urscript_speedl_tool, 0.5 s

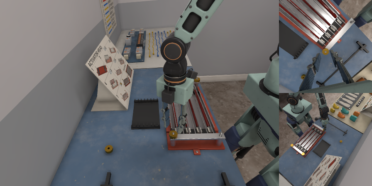R 84 443 427, 1 100 -1, 80 -1 -60, 40. Base. Camera 564, -5 57 82, 100 8 0

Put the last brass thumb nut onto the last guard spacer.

speedl(in_tool([0.000, 0.000, 0.000, 0.00, 0.00, 0.00]), a=5)
rq_move(180)
set_base([0.000, -0.053, 0.000])
